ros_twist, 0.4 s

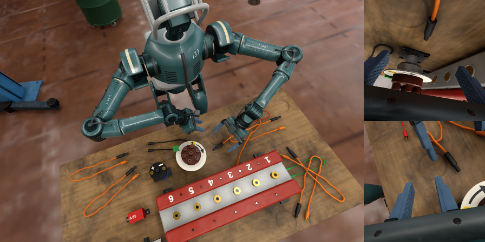R 353 -3 929, 17 61 -77, 98 -18 8, 35. L 450 76 891, 15 -66 -74, 98 21 0, 110. Base. Camera 662 -157 1711, -43 9 -90, 34 94 -7

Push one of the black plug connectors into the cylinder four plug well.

right_twist: {linear: {x: 0.000, y: 0.000, z: 0.000}, angular: {x: 0.00, y: 0.00, z: 0.00}}
right_gripper: {position: 0.035}
left_twist: {linear: {x: -0.002, y: -0.003, z: -0.008}, angular: {x: 0.03, y: 0.01, z: 0.02}}
left_gripper: {position: 0.110}
cmd_vel: {linear: {x: 0.000, y: 0.000}, angular: {z: 0.000}}
